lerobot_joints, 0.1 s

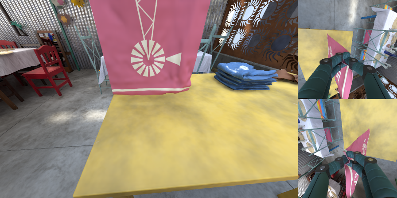R joints 123 63 -73 93 -79 85 56, 513 -123 1281, 49 15 -86, -86 -4 -50, 0, tips 0 -6 145, 12 5 147, -12 1 147. L joints 124 63 -73 97 98 -90 -112, 495 126 1273, 50 -6 -86, 87 9 49, 0, tips 0 1 145, 12 -1 147, -12 -4 147. Torso joints 485. Base. Head 0 35. Camera 196 0 1058, 82 0 -57, 0 -100 0
{"right_j1.pos": 122.6, "right_j2.pos": 63.3, "right_j3.pos": -72.9, "right_j4.pos": 93.3, "right_j5.pos": -79.5, "right_j6.pos": 85.5, "right_j7.pos": 55.5, "right_grip.pos": 0, "right_thumb_x.pos": 0.0, "right_thumb_y.pos": -5.9, "right_thumb_z.pos": 145.3, "right_index_x.pos": 11.5, "right_index_y.pos": 4.7, "right_index_z.pos": 146.7, "right_middle_x.pos": -11.5, "right_middle_y.pos": 1.0, "right_middle_z.pos": 146.8, "left_j1.pos": 123.7, "left_j2.pos": 62.6, "left_j3.pos": -73.0, "left_j4.pos": 97.5, "left_j5.pos": 98.1, "left_j6.pos": -90.1, "left_j7.pos": -111.7, "left_grip.pos": 0, "left_thumb_x.pos": 0.0, "left_thumb_y.pos": 1.2, "left_thumb_z.pos": 144.9, "left_index_x.pos": 11.5, "left_index_y.pos": -1.3, "left_index_z.pos": 146.7, "left_middle_x.pos": -11.5, "left_middle_y.pos": -4.4, "left_middle_z.pos": 147.0, "t1.pos": 484.9, "forward.pos": 0.0, "left.pos": 0.0, "turn_left.pos": 0.0, "pan.pos": 0.0, "tilt.pos": 35.1}

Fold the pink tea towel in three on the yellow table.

{"right_j1.pos": 122.6, "right_j2.pos": 63.2, "right_j3.pos": -73.1, "right_j4.pos": 93.4, "right_j5.pos": -80.1, "right_j6.pos": 85.2, "right_j7.pos": 56.1, "right_grip.pos": 0, "right_thumb_x.pos": 0.0, "right_thumb_y.pos": 19.4, "right_thumb_z.pos": 129.2, "right_index_x.pos": 11.5, "right_index_y.pos": -16.2, "right_index_z.pos": 135.3, "right_middle_x.pos": -11.5, "right_middle_y.pos": -19.1, "right_middle_z.pos": 134.8, "left_j1.pos": 123.6, "left_j2.pos": 62.4, "left_j3.pos": -73.0, "left_j4.pos": 97.0, "left_j5.pos": 98.0, "left_j6.pos": -90.1, "left_j7.pos": -112.1, "left_grip.pos": 0, "left_thumb_x.pos": 0.0, "left_thumb_y.pos": -23.5, "left_thumb_z.pos": 128.9, "left_index_x.pos": 11.5, "left_index_y.pos": 18.7, "left_index_z.pos": 135.4, "left_middle_x.pos": -11.5, "left_middle_y.pos": 15.9, "left_middle_z.pos": 136.0, "t1.pos": 484.9, "forward.pos": 0.2, "left.pos": 0.1, "turn_left.pos": 0.0, "pan.pos": 0.0, "tilt.pos": 35.0}
